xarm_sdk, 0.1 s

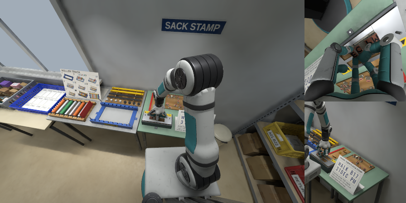R 450 119 100, -12 0 -99, 97 -22 -11, 16, tips 0 -23 146, 26 -9 109, 8 10 147, -7 10 147, -26 -8 108. Base. Camera 18 185 851, 62 -2 -78, -3 -100 0
arm.set_servo_cartesian([450.0, 119.0, 99.9, -173.4, 1.7, 77.4])
arm.set_gripper_position(87)
arm.move_thumb(0.0, -23.1, 146.3)
arm.move_index(25.9, -8.5, 108.6)
arm.move_middle(7.8, 10.2, 146.9)
arm.move_ring(-6.9, 10.3, 147.1)
arm.move_little(-25.7, -7.9, 108.5)
base.move(0.0, 0.0, 0.0)

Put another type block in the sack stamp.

arm.set_servo_cartesian([450.5, 118.8, 97.9, -175.4, 1.9, 77.3])
arm.set_gripper_position(5)
arm.move_thumb(0.0, -13.0, 141.3)
arm.move_index(26.0, -8.6, 108.8)
arm.move_middle(5.4, 4.6, 143.7)
arm.move_ring(-3.6, 2.8, 143.4)
arm.move_little(-25.8, -7.9, 108.4)
base.move(-0.1, 0.1, 0.0)
